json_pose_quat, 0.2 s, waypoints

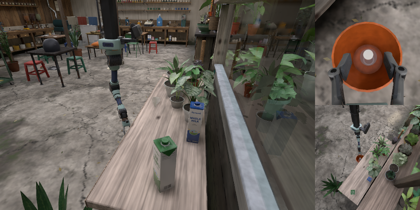R 155 -187 363, 41 -49 -77, -77 -64 0, 62. Base. Camera 733 -1462 1449, -19 86 -48, 98 22 1
{"arm": {"position": [0.155, -0.187, 0.363], "rotation": [0.145, 0.852, -0.398, 0.306], "gripper": 0.062}, "base": [0.000, 0.000, 0.000]}

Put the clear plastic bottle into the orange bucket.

{"arm": {"position": [0.153, -0.185, 0.385], "rotation": [0.146, 0.851, -0.398, 0.309]}}
